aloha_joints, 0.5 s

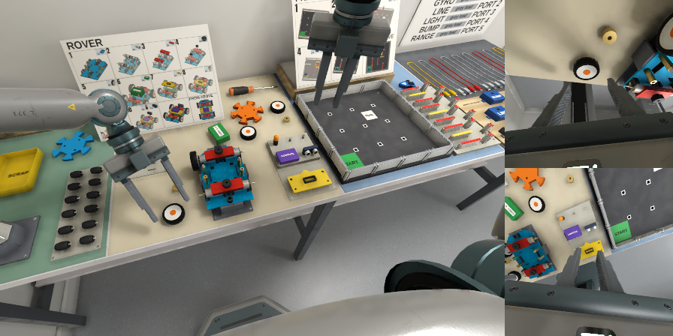R joints 119 57 -107 118 -73 89 89, 509 -307 244, 0 0 -100, -50 -87 0, 32. L joints 95 32 -116 104 -53 68 80, 447 101 55, -52 -24 -82, 41 -91 0, 76. Torso joints 650. Base. Camera 127 -21 582, 57 -16 -80, -27 -96 0
[1.665, 0.567, -2.019, 1.822, -0.933, 1.188, 1.398, 0.59, 2.071, 0.986, -1.862, 2.063, -1.277, 1.560, 1.553, 0.25, 0.650, 0.000, 0.000, 0.000]

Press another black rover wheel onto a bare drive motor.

[1.630, 0.554, -2.035, 1.802, -0.962, 1.167, 1.390, 0.59, 2.071, 0.986, -1.862, 2.062, -1.277, 1.560, 1.553, 0.25, 0.650, 0.000, 0.000, 0.000]
